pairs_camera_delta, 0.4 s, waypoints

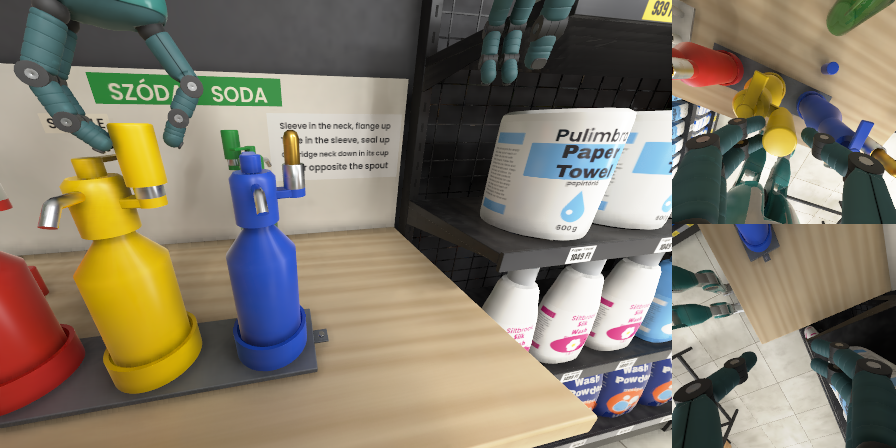R 190 -172 252, -1 93 37, 17 -36 92, 59, tips 0 -39 145, 12 38 147, -12 37 147. L -193 -89 235, 0 93 37, 85 -19 49, 38, tips 0 28 145, 12 -28 146, -12 -28 146. Base. Camera 301, 0 -93 -37

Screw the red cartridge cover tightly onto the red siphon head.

R: position x=+0 y=+0 z=+0 grip=+1 thumb thumb_x=+0 thumb_y=+0 thumb_z=+0 index index_x=+0 index_y=-1 index_z=+0 middle middle_x=+0 middle_y=+0 middle_z=+0 | L: position x=+0 y=-38 z=-15 grip=+7 thumb thumb_x=+0 thumb_y=+4 thumb_z=+1 index index_x=+0 index_y=-3 index_z=+0 middle middle_x=+0 middle_y=-4 middle_z=+0 | base forward=+0 left=+0 turn_left=+0.0
